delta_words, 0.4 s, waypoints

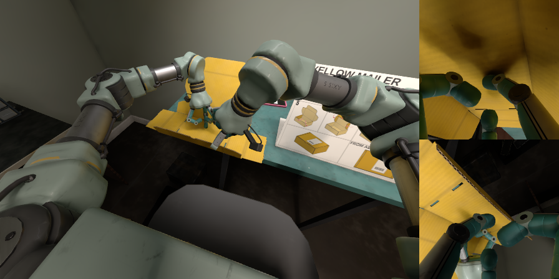R 32 324 297, -28 93 25, -96 -27 -7, 9, tips 0 0 147, 16 9 108, -16 9 108. L -17 427 454, 18 93 -33, 24 29 93, 10, tips 0 -1 146, 17 -9 109, -17 -9 108. Base. Head 17 49. Camera 442, 0 75 66, 100 0 0

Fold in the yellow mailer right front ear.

R right 75 down 43 near 44 tipnear 16 cw 33 tipleft 13 open 1t500500499i500500500m500500500 L down 12 near 1 tipaway 0 open 16t500527510i500500500m500500500 B500500500
